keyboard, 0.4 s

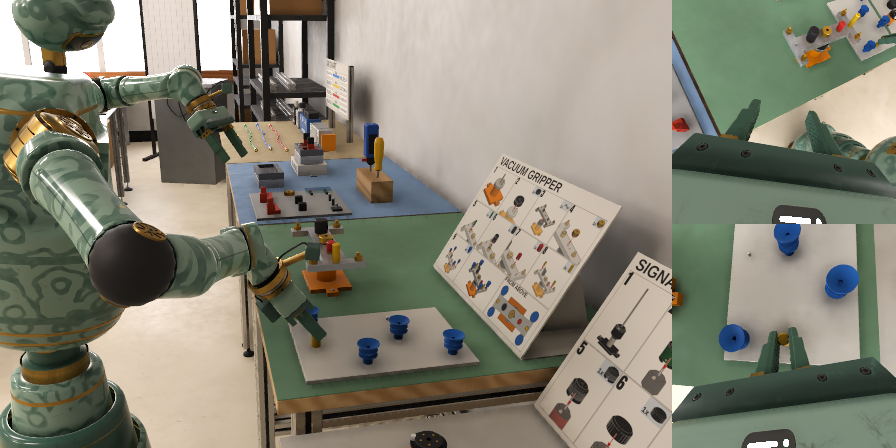R -34 515 963, 53 81 25, 42 1 -91, 14. L -247 317 1480, 57 77 -28, -44 -1 -90, 64. Base. Camera 555, 0 32 95, 100 0 0

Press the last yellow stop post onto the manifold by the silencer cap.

R> a5 r46 w14 q2 x14
